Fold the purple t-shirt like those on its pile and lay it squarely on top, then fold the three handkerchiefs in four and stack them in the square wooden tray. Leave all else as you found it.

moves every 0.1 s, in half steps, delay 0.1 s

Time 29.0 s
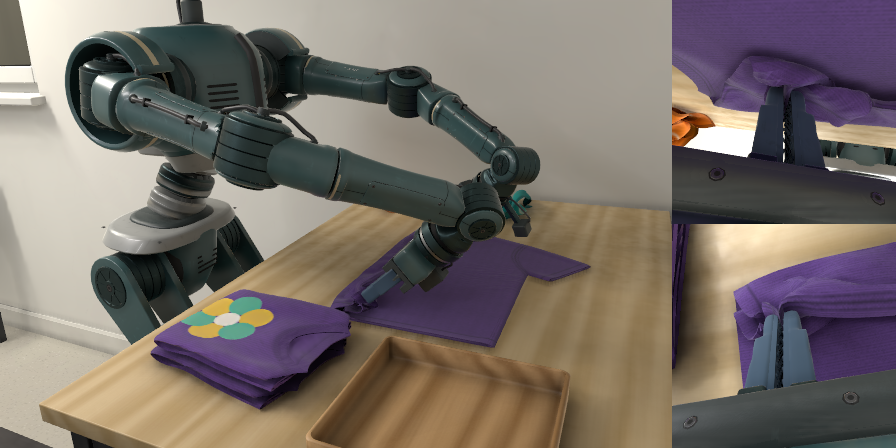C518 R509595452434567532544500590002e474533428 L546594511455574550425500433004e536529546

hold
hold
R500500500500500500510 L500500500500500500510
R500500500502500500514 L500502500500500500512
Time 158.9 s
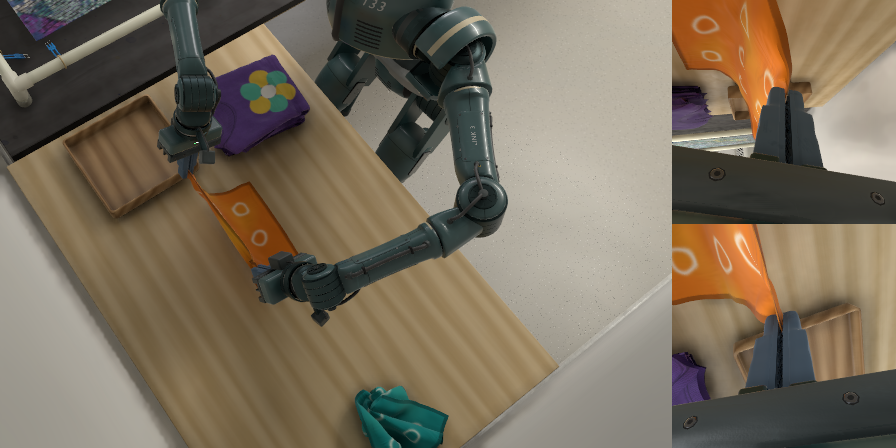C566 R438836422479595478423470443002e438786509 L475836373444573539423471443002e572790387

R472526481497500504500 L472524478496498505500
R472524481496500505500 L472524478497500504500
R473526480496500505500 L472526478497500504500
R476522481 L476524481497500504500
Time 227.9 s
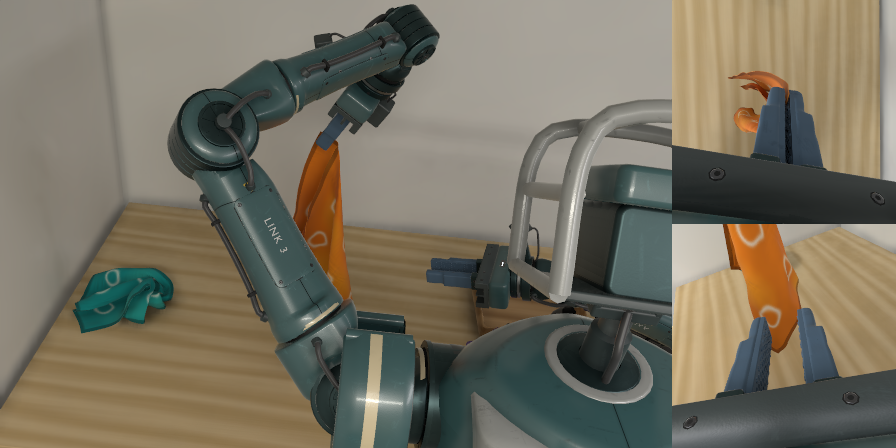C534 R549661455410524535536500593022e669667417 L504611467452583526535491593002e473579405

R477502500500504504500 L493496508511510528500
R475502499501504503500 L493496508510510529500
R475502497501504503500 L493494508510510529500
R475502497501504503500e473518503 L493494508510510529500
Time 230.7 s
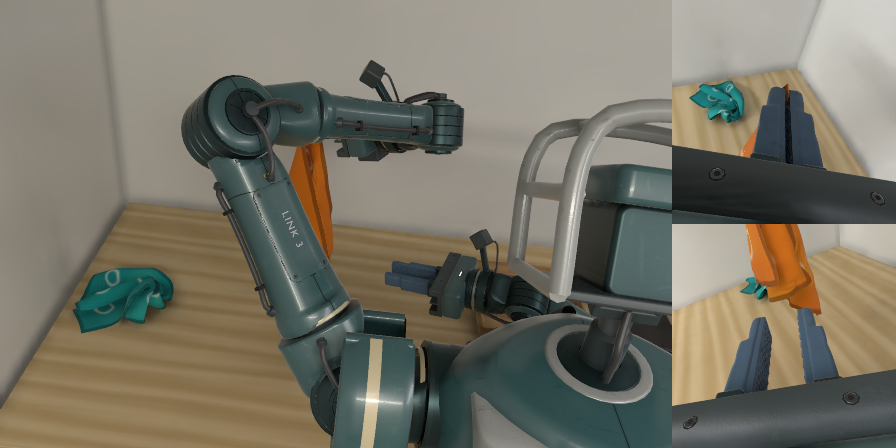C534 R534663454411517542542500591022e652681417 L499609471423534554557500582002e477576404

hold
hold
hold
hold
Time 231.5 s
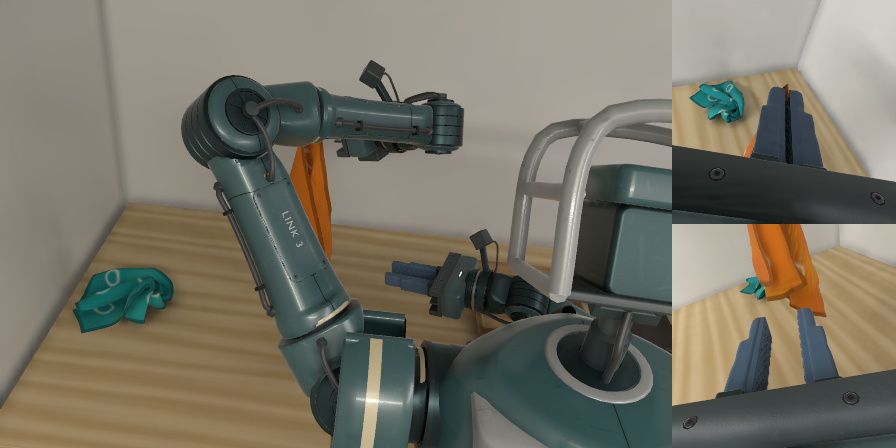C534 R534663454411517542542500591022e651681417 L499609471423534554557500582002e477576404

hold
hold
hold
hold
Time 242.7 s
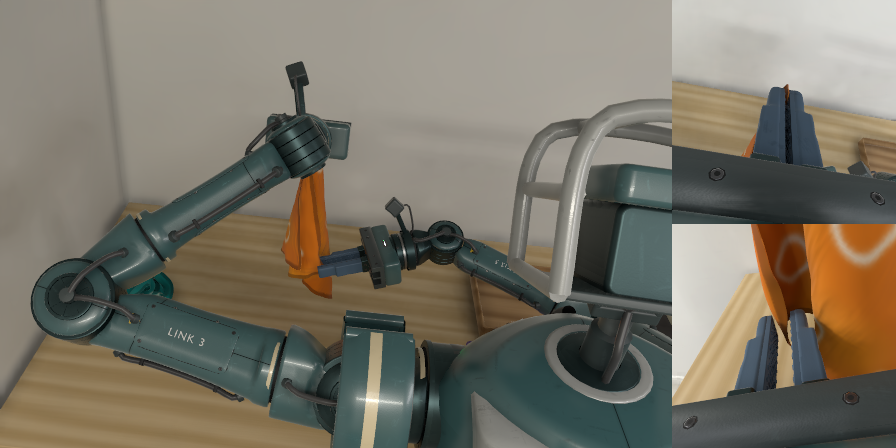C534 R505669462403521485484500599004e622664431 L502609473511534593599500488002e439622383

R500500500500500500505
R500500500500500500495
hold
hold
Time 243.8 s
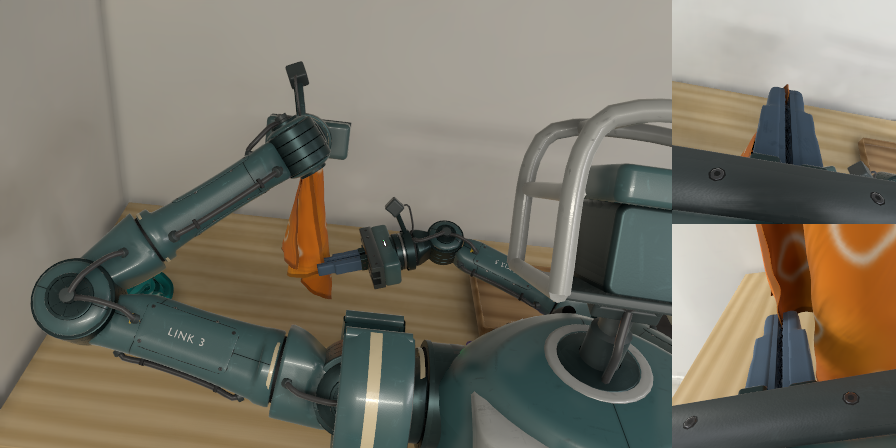C534 R505669462403521485485500599002e622664431 L501609473511535593599499489002e439622383

R541494487501504479500 L499504491482478485500
R541492487500504477500 L499506491480476484500
R538492489500502477500 L497508490480476484500
R538492489499502478500 L498510489482478485500
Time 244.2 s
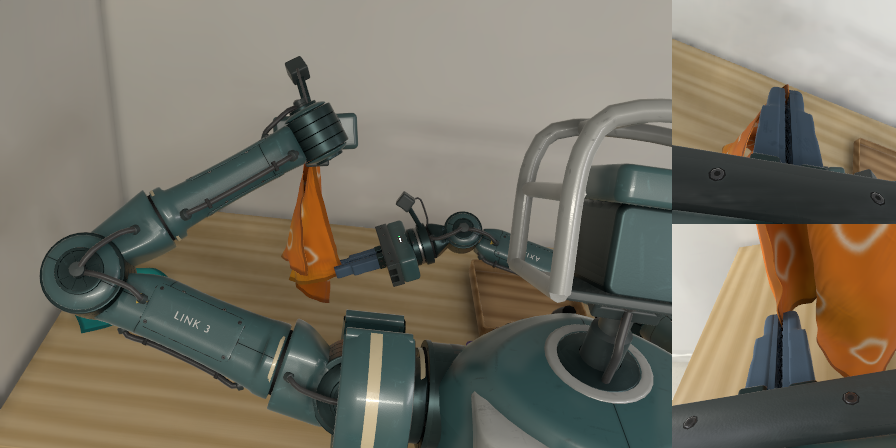C534 R514668459409539488488502599002e633653435 L501610471499548588599487509002e442613387

R538490489501504479500 L498510489482478485500
R538488489501504479500 L495510490480478484500
R540490489499502478500 L495512490480478486500e514470509
R542488490500502477500 L495514490481476487500e514472509
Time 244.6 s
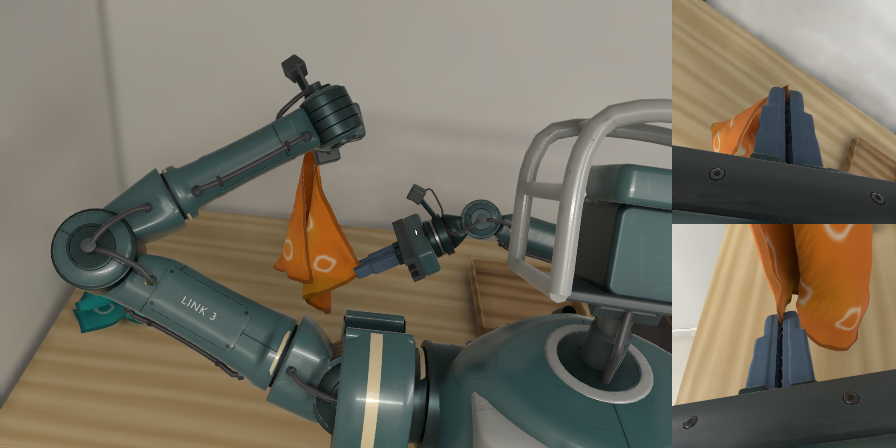C534 R523666457415552490491503600002e640642436 L500613468491561579594478527002e444608390

R542486490500504477500 L495514490482476485500e512478509
R540484489499504478500 L493518489482478485500
R542484490499502478500 L493520489482478485500
R540482489501502479500 L493520489482478485500
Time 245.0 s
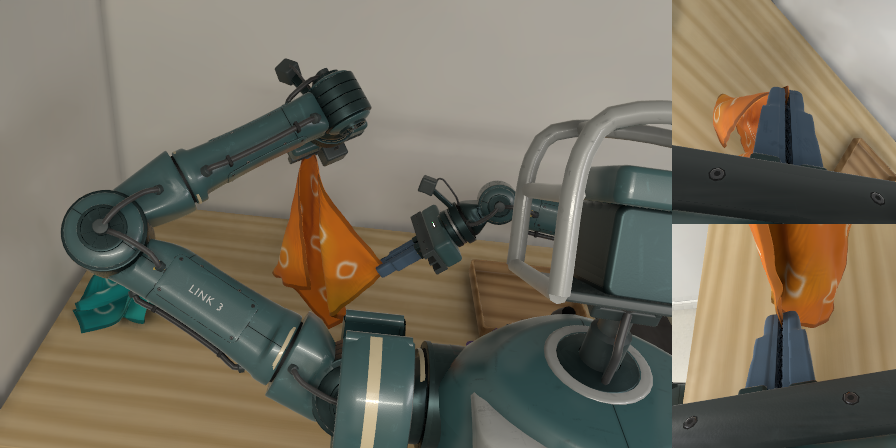C534 R532662455425566493494504600002e645631436 L499616466486571568585473546002e446604392

R540480489501504479500 L496520488480476484500
R540480491499504478500 L496522488480476486500
R537480492499504478500 L498522489481478487500
R537478492500502477500 L500522487482478485500
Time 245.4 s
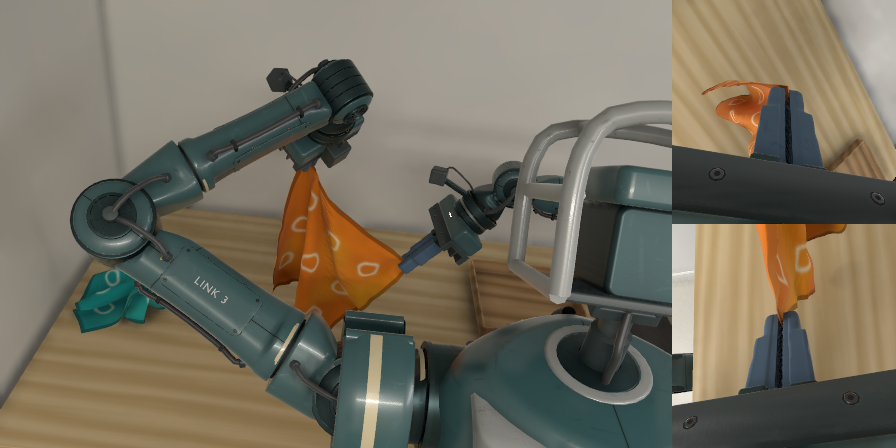C534 R541658453436577495497504600002e648621434 L498621463483582555573473563002e448602394

R536476490500502477500 L500524487482478485500
R535476492501504479500 L500526487482478485500
R532476493501504479500 L503526486480478484500
R532474493499504478500 L503526486480476484500
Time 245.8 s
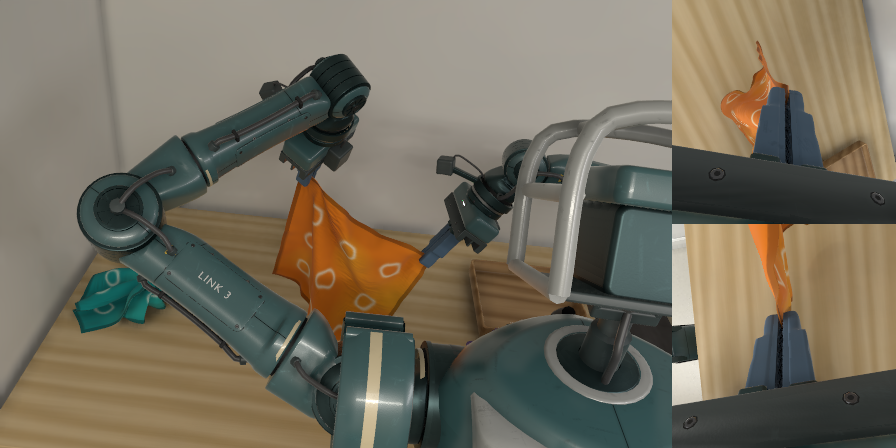C534 R548653452449586497500504600002e648612432 L499626460486590540558475578002e449602396

R531476492500504477500 L503526486482476485500e503496503
R531478492500504477500 L503526486482478485500
R529478491501504479500 L505522487482478485500
R528478493501504479500 L507524488480478486500
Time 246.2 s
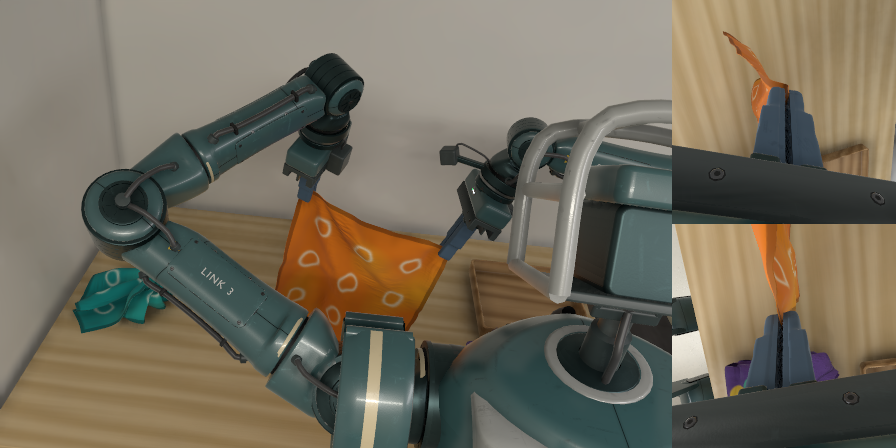C534 R555648450464593499504503600002e647604429 L499631457490596525540481589002e450602397

R526480493499502478500 L509522488481478487500
R524480492499502478500 L509522486482478485500
R524480492500504477500 L512522485482476485500
R522482491500504477500 L514520486480476484500
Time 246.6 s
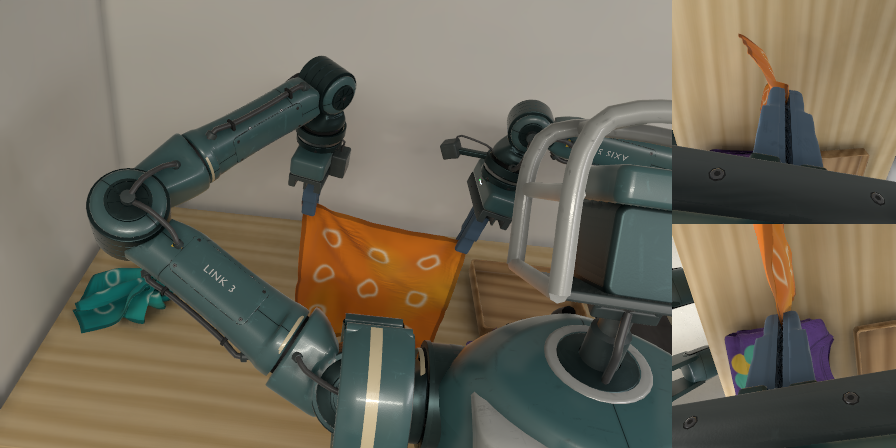C534 R561643448479598500506502600002e644598427 L501636455498599511523490597002e450603399

R522480493501504479500 L516520487480478484500
R519482494501504481500 L513518488484480486500
R512488496500502487500 L509512493490486492500
L503504497
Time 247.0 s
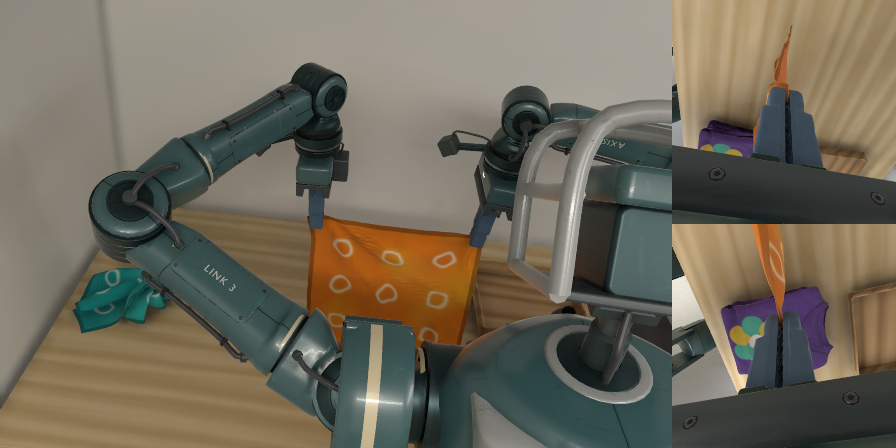C534 R564640447493600501509500600002e640594425 L504640452507600500509500600002e450604400

hold
hold
hold
hold
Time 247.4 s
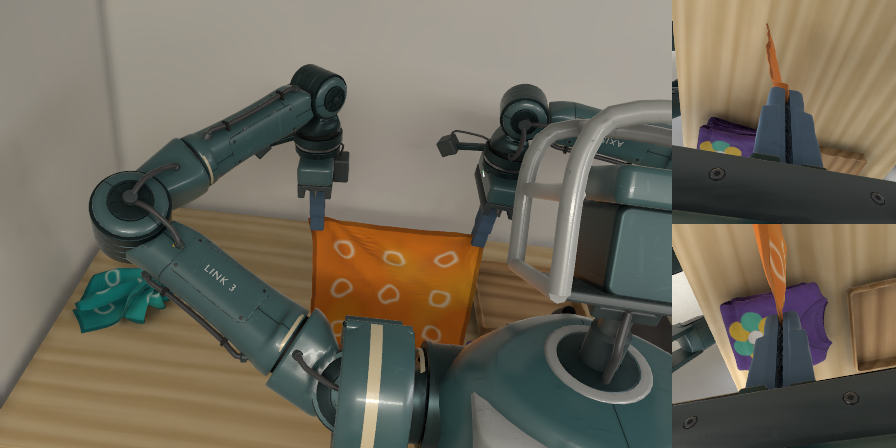C534 R564640447493600501508500600002e640594425 L504640452506600499508500600002e450604400

hold
hold
hold
hold
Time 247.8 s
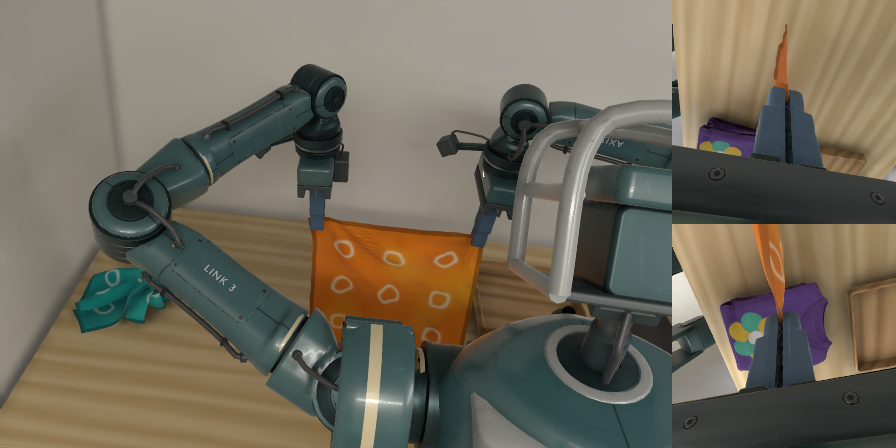C534 R564640447493600501508500600002e640594425 L504640452506600500509500600002e450604400

hold
hold
hold
hold
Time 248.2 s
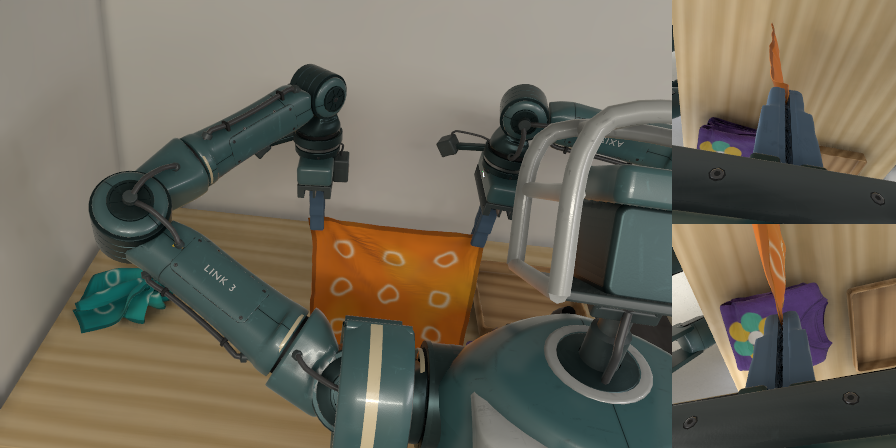C534 R564640447493600501508500600002e640594425 L504640452506600500509500600002e450604400

hold
hold
hold
hold
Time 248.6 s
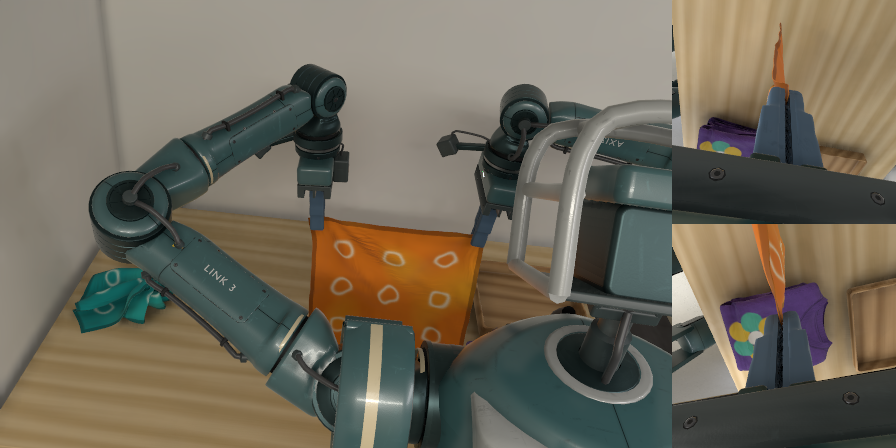C534 R564640447493600501508500600002e640594425 L504640452506600500509500600002e450604400

hold
hold
hold
hold
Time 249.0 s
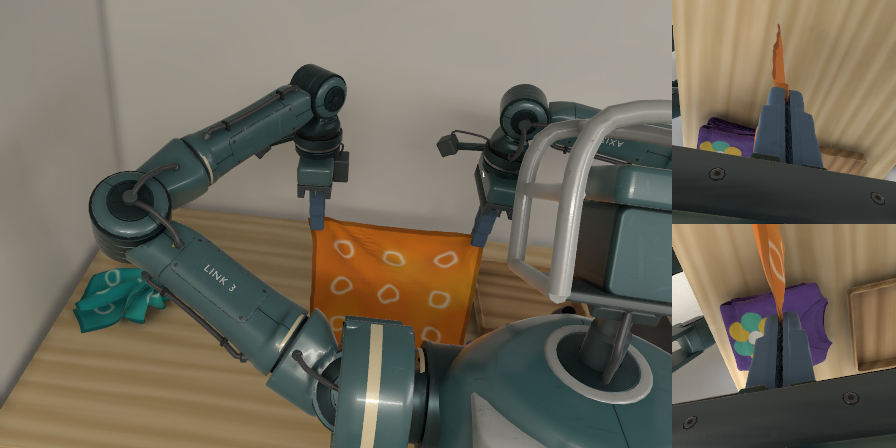C534 R564640447493600501508500600002e640594425 L504640452506600500509500600002e450604400

hold
hold
hold
hold
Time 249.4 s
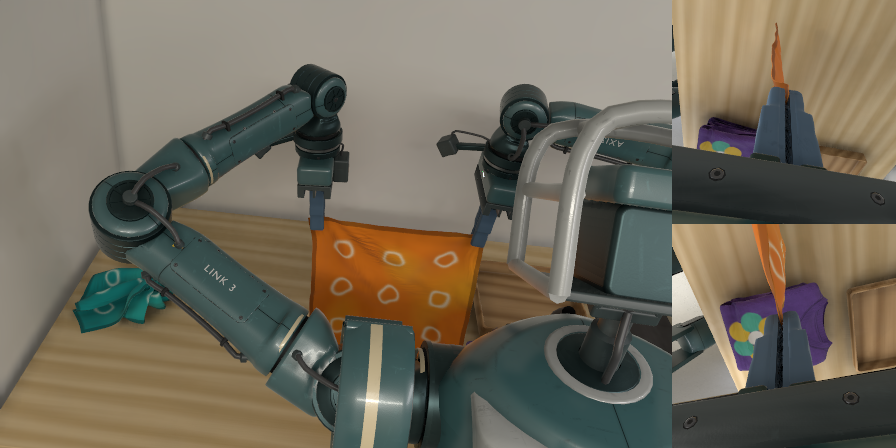C534 R564640447493600501508500600002e640594425 L504640452506600500509500600002e450604400

hold
hold
hold
hold
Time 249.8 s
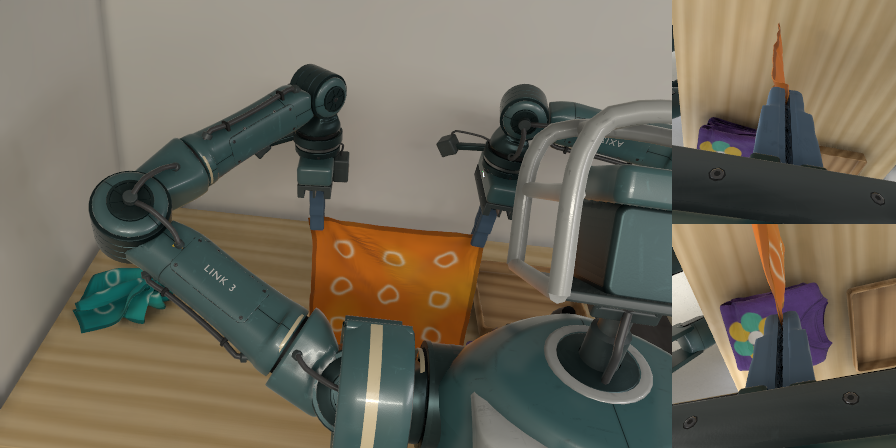C534 R564640447493600501508500600002e640594425 L504640452506600500509500600002e450604400

hold
R496510500 L493510502
R490522503 L488520504
R490528505 L485526505
R491526507 L485528505
R490526509 L487530506
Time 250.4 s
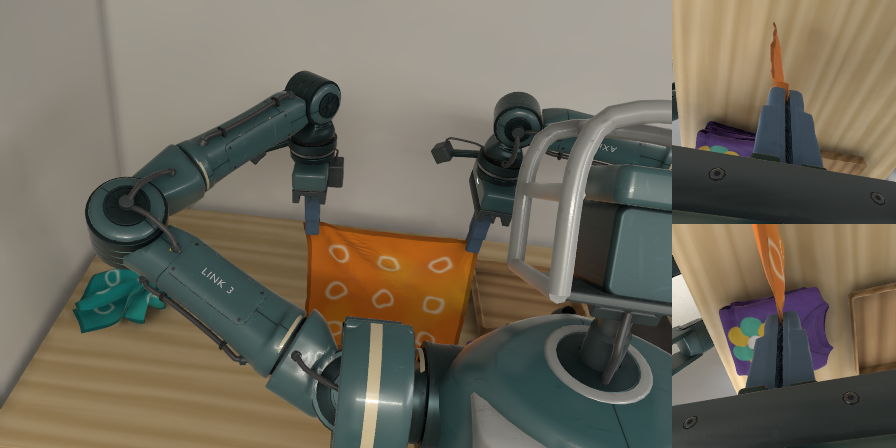C534 R563644448493600500508500600002e639596427 L502644453506600500508500600002e448607399

R490530509e490506505 L488530508e495508496
R491534514 L488534515e498506499
R491534518 L489534517
R494536523 L494536523
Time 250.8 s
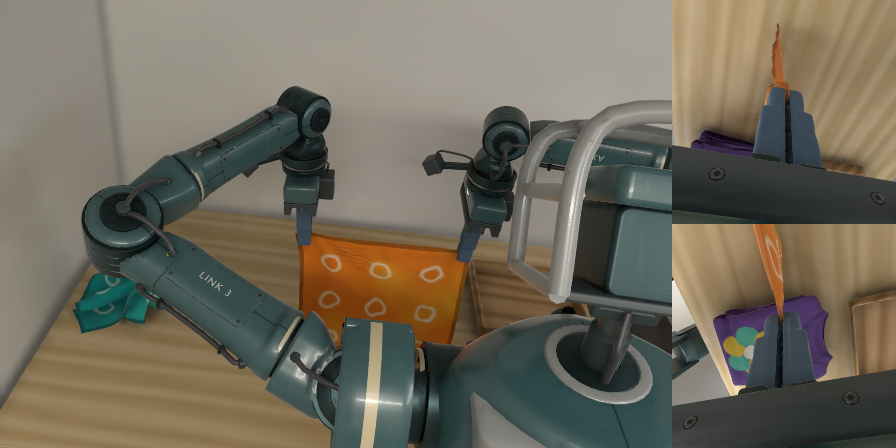C534 R561650450493600501508500600002e637597428 L499650455506600499509500600002e447609399

R494534528 L496536528
R497530531 L499530532
R502526535 L502524535
R505522538 L503522537
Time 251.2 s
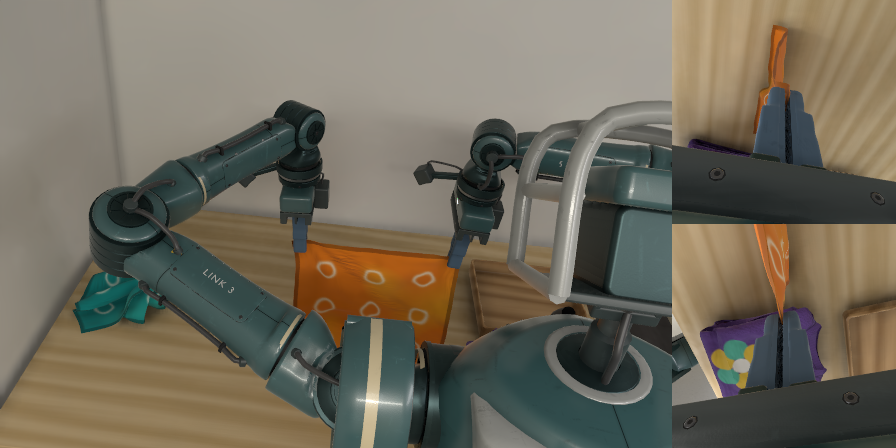C534 R560658456493600500508500600002e634603431 L498658462506600499508500600002e449610403

R506520543 L504520540
R505520544 L503520544
R504522546 L504522546
R504526546 L504524546e524494532
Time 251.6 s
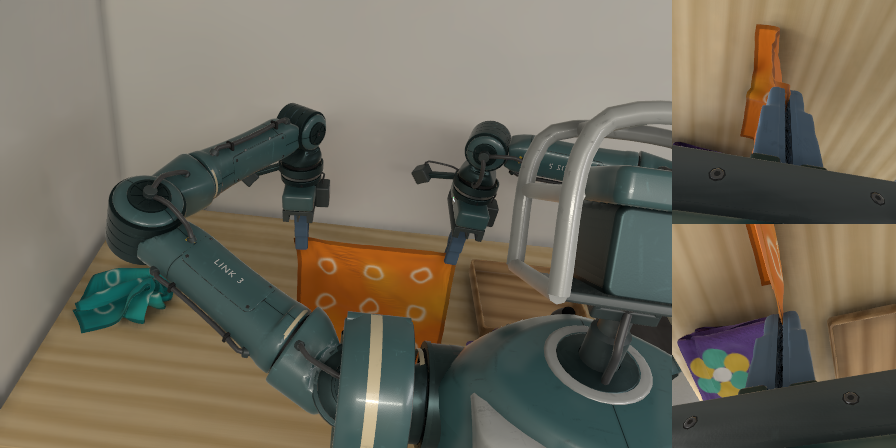C534 R561662465493600500508500600002e632607433 L499662470507600499509500600002e453610410

R505528549 L505528549e526494533
R504530553 L505530551
R504532553 L504534553
R504534553 L504534553
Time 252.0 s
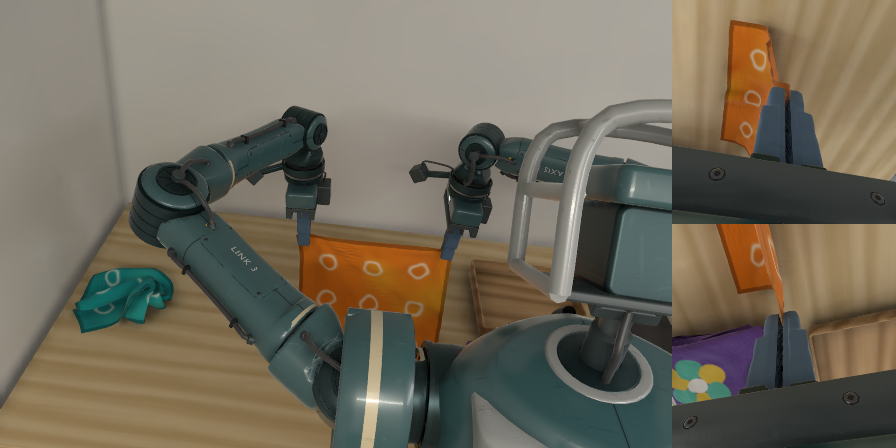C534 R562669476493600500508500600002e628613435 L500668481507600499508500600002e459610418

R506534553 L505534551
R505532549 L505532549
R506532547 L504532546
R504532546 L502532546
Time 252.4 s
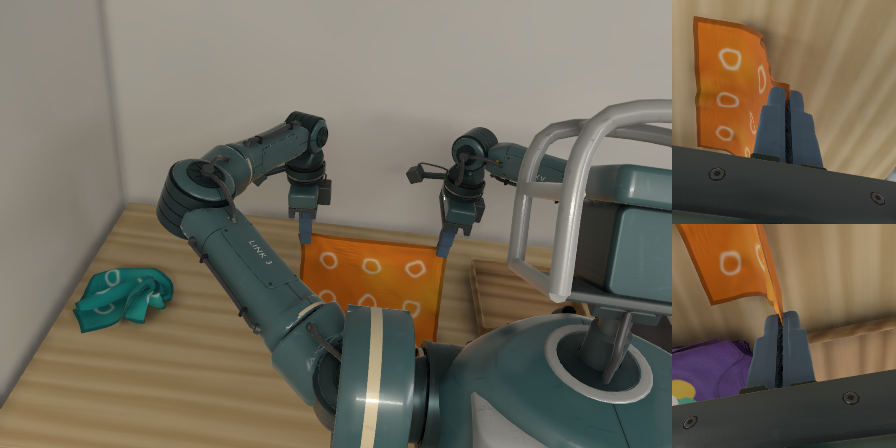C534 R562676487493600500508500600002e621619436 L501676492507600499508500600002e466613426

R504532546 L502532546
R503534544 L503532544500500500500
R504532540 L503532537e536516528
R504518525501502498500 L502520524
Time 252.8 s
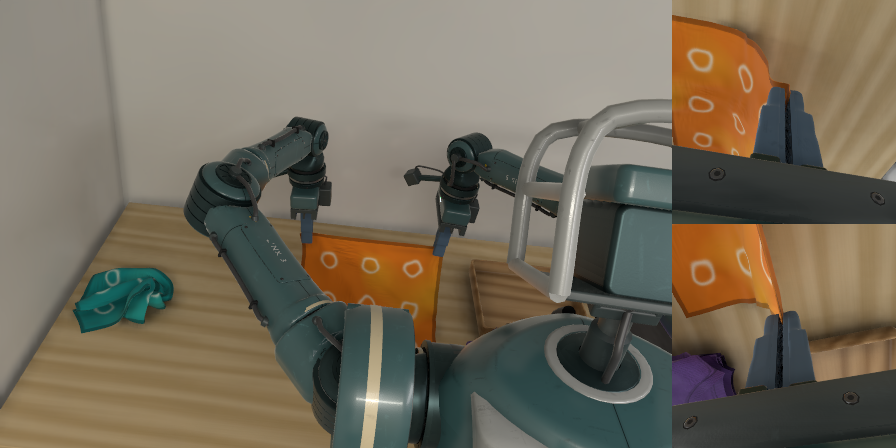C534 R563683496492600500508501600002e610627435 L502683502507600499509500600002e474618433

L501506509
R499498502
hold
hold
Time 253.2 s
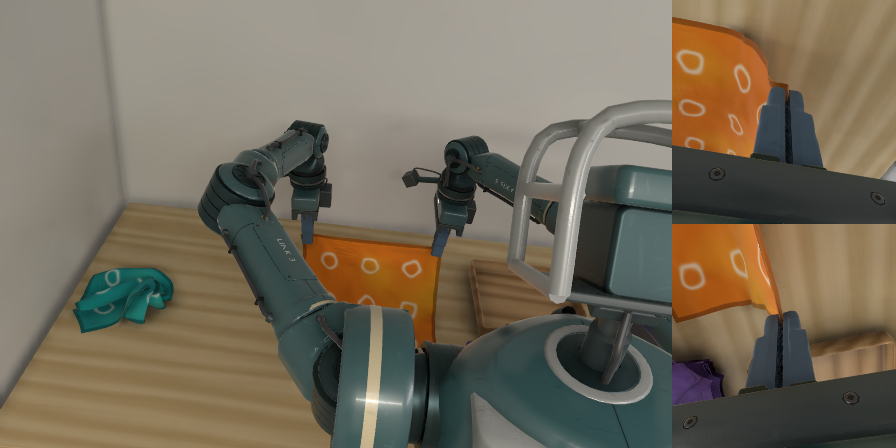C534 R563684499493600501509500600002e606628434 L502684504507600500509500600002e475618433

hold
hold
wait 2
R503516499502500501500 L500514500
R503532497 L503530499502500501500
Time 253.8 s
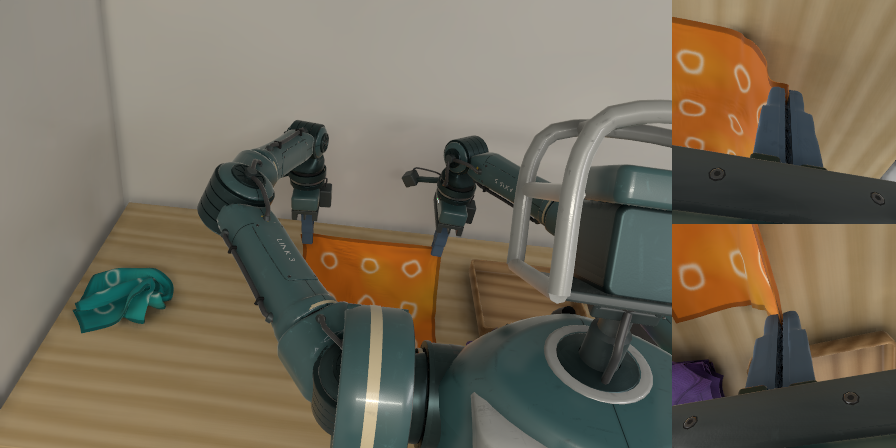C534 R563684499493600501509500600002e608629435 L502684504507600500509500600002e475618433

R503536497502500501500 L504534495504500500500
R502530494504500500500 L502528494
R503522492 L503520492503500499500
R503514492504500500500 L503514491504500500500
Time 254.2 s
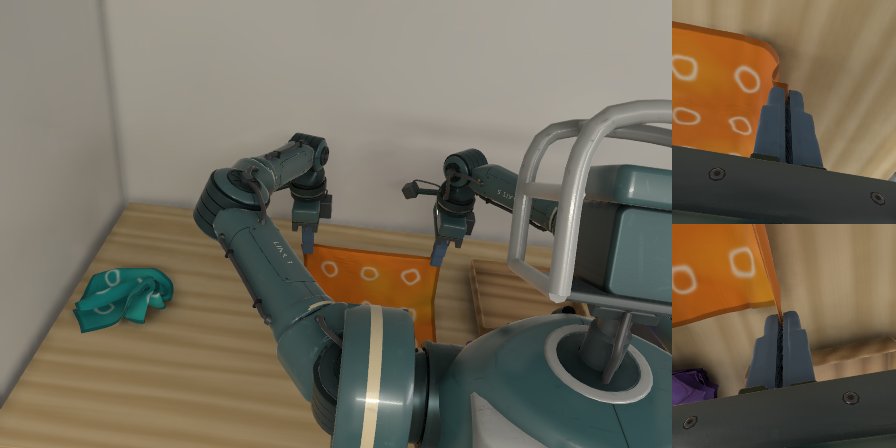C534 R564691497493600503509497600002e613630436 L503691503507600502509498600002e473621433

R502506490507500498500 L502506488508500501500
R502500484511500498500 L502500484511500500500
R503498475513500499500 L504498478513500499500
R500496470515500501500 L504498472514500497500
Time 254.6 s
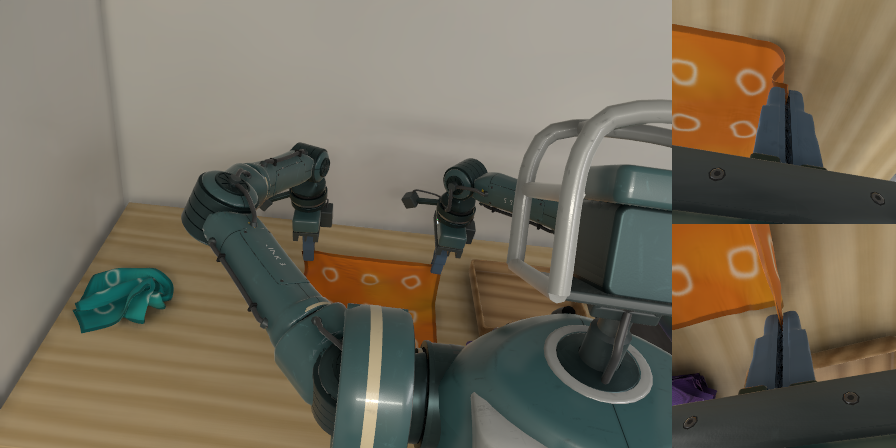C534 R565693495494599510508491599002e622627437 L503692500507599508509491599002e467619428

R501498468513500500500 L503498469513500499500
R502498467513500499500 L500498466513500499500
R500502466515500499500e527468495 L500502464513500499500
R498506465516500497500 L499506463516500497500e458512459
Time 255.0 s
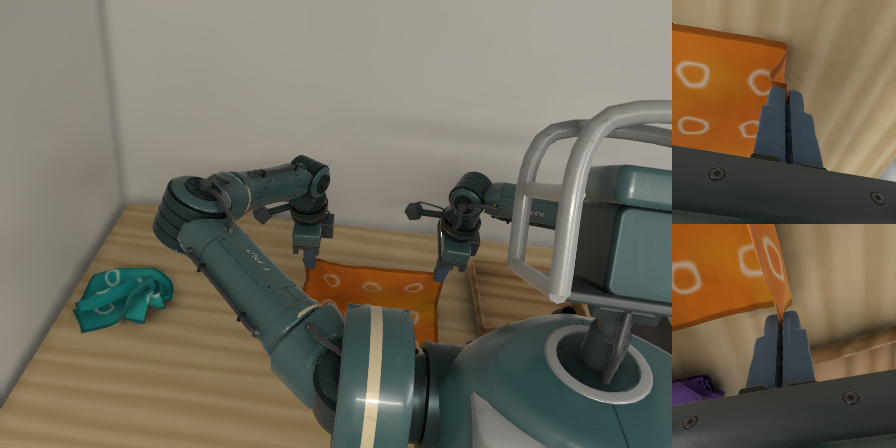C534 R565692488495598520508480598002e630621436 L504692493508598518509481598002e459618420

R498510465516500497500 L499510461518500498500
R499514463517500500500 L498514459518500498500
R499518463517500500500 L500518460516500497500
R499518463515500499500 L499520461516500497500e468528459
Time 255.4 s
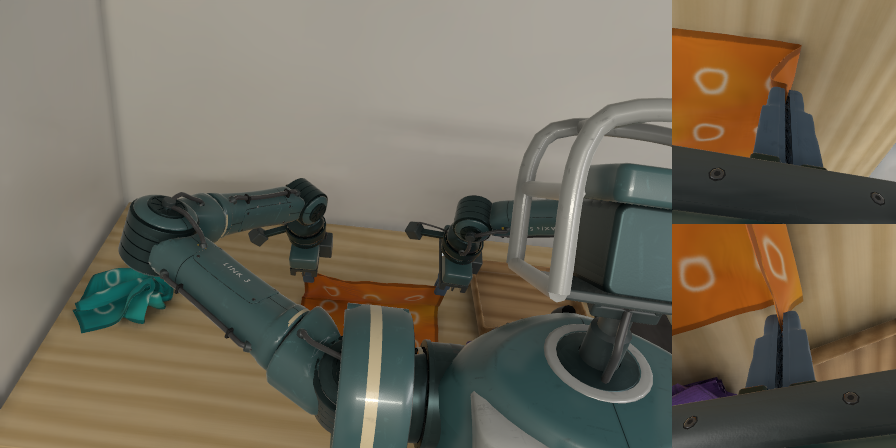C534 R565694481495595531508470595002e632617436 L504694485510595529509470595002e452621413

R496520464513500499500 L497520463515500499500e470532459
R497522467513500499500 L495522466513500499500e475526463
R497524469513500499500 L497524469513500499500
R497528469511500498500 L497528469513500499500
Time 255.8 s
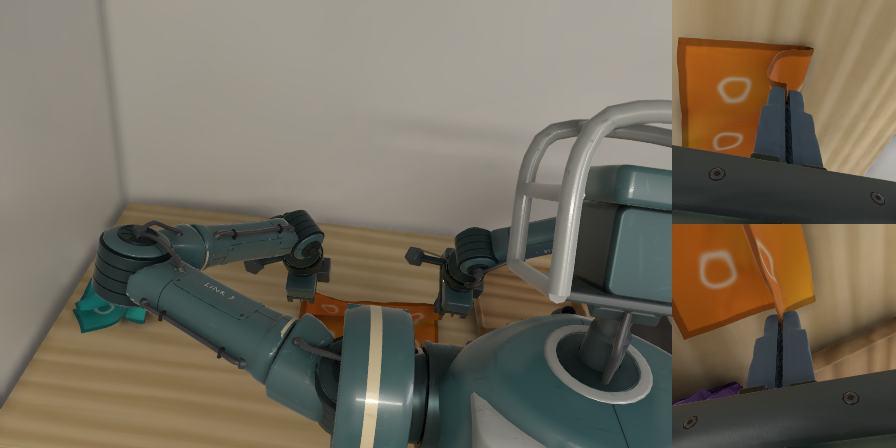C534 R564699474496591541508459591002e632614435 L503698477511591540508459591002e446626405

R497530469511500498500 L497530469513500500500e482528468
R498530471511502498500 L498528471511500500500
R497528473509500499500 L498526476509500499500
R498528478506500500500 L498526478507500498500
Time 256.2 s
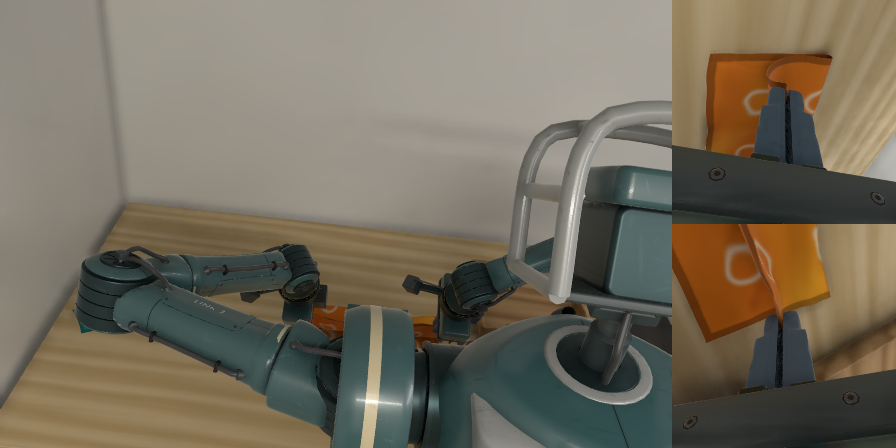C534 R564706466498587550508450587002e628617436 L503705470511587549508450586002e442632397

R499528480504500500500 L498528478504500500500
R498526482504500500500e482510502 L499528480504500500500e496518488
R498516489 L498518489
R500506496
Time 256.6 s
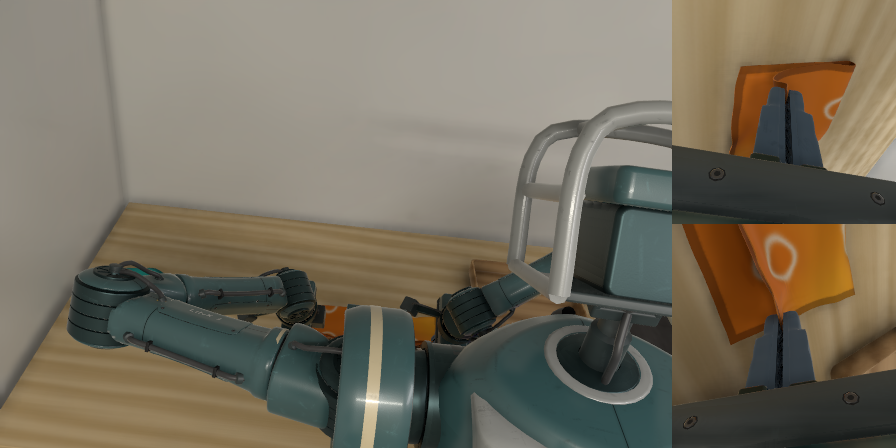C534 R563711462497585553507447585002e625619436 L502711466512585552507447585002e441635394

hold
hold
hold
R500504496503500499500 L501504498
